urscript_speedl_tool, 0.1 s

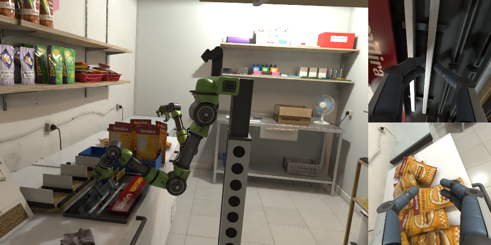R -155 373 2340, -16 63 76, 89 42 -17, 42, tips 0 -30 146, 12 29 147, -12 29 147. L -348 606 1326, 12 99 -1, -99 12 12, 17, tips 0 18 145, 12 -17 146, -12 -17 146. Base. Camera 1477, 1 17 99, 100 -6 0

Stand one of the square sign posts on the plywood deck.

speedl(in_tool([0.000, 0.000, 0.000, 0.00, 0.00, 0.00]), a=5) # right
rq_move(169) # right
set_thumb([0.000, 0.000, 0.000]) # right
set_index([0.000, 0.000, 0.000]) # right
set_middle([0.000, 0.000, 0.000]) # right
speedl(in_tool([0.000, 0.000, 0.000, 0.04, 0.00, 0.00]), a=5) # left
rq_move(228) # left
set_thumb([0.000, -0.031, 0.000]) # left
set_index([0.000, 0.041, 0.000]) # left
set_middle([0.000, 0.031, 0.001]) # left
set_base([0.000, 0.000, 0.00])
